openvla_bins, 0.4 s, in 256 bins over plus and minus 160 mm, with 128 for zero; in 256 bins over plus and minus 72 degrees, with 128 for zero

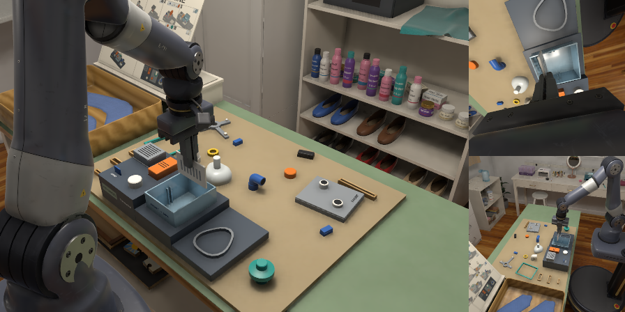R -93 9 975, 3 83 56, -70 42 -58, 3. Base. Camera 716, -2 -83 -56

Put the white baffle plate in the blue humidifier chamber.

110 137 129 127 128 128 9 128 128 128
